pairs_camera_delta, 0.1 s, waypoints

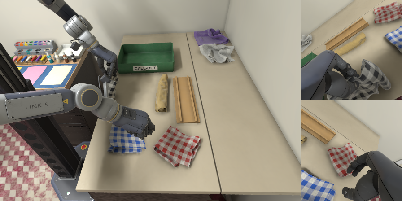R -41 104 636, 6 64 77, 100 -6 -3, 32, tips 15 23 125, 24 70 126, 6 70 125, -10 41 66, -22 40 59. L -186 -114 847, 0 79 61, -100 -3 4, 0, tips 15 -36 124, 24 -49 125, 5 -49 124, -10 -43 56, -22 -42 51. Base. Camera 641, -7 -72 -70

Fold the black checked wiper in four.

R: position x=+0 y=+0 z=+0 rotation rx=+0.4 ry=-0.5 rz=+0.0 grip=+1 thumb thumb_x=+0 thumb_y=-1 thumb_z=-1 index index_x=+0 index_y=+0 index_z=+0 middle middle_x=+0 middle_y=+1 middle_z=+0 ring ring_x=+0 ring_y=+0 ring_z=+0 little little_x=+0 little_y=+0 little_z=+0 | L: position x=+2 y=+7 z=+8 rotation rx=+0.7 ry=+0.2 rz=-0.2 thumb thumb_x=+2 thumb_y=-17 thumb_z=-6 index index_x=-3 index_y=+8 index_z=-3 middle middle_x=+0 middle_y=+6 middle_z=-3 ring ring_x=+0 ring_y=+1 ring_z=+0 little little_x=+1 little_y=+1 little_z=+0 | base forward=+0 left=+0 turn_left=+0.0
